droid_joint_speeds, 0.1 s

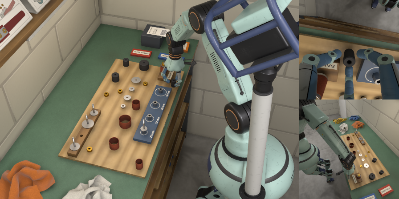R joints 48 37 100 9 39 -125, 325 -385 45, -1 1 -100, 34 94 1, 36, tips 0 -26 147, 23 13 146, -23 13 146. Torso joints 287. Base. Camera 47 1005 1268, 20 -69 -69, -96 -28 0

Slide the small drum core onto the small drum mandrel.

[0.00, 0.00, 0.00, 0.00, 0.00, 0.00, 0.76, 0.000, 0.021, 0.000, -0.017, -0.008, 0.000, 0.021, -0.010, 0.000, 0.000, 0.000, 0.000, 0.00]
